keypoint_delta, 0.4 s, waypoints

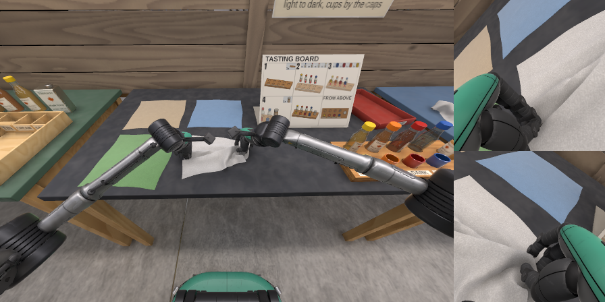R 48 427 397, -21 98 1, -17 -5 98, 0, tips 20 51 117, 21 68 124, 5 42 122, -12 45 120, -28 51 109. L -146 430 377, -6 100 1, 6 2 -100, 0, tips 16 -42 121, 20 -49 125, 6 -43 124, -12 -47 122, -27 -49 110. Base. Head 0 38. Camera 448, 0 73 68, 100 0 0

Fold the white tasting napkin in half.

R500484500500500501500500501t498505498i500496499m500496498r500500500l500500500 L500484500t502481491i499516492m498504497r500499500l500499500
